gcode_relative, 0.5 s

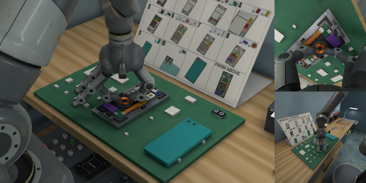R 491 230 36, 0 0 -100, -77 63 0, 21, tips 0 -23 157, 30 125 157, 0 21 159, -30 125 157. Base. Camera -72 -533 692, 52 65 -55, 77 -63 -2

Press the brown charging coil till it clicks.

G91 G1 X-0.6 Y0.0 Z-9.6 A0.0 B0.0 C0.0 S20.2
M100 (index) 0.0 -3.4 2.3
M100 (middle) 0.0 -0.9 -0.2
M100 (ring) 0.0 -3.4 2.3
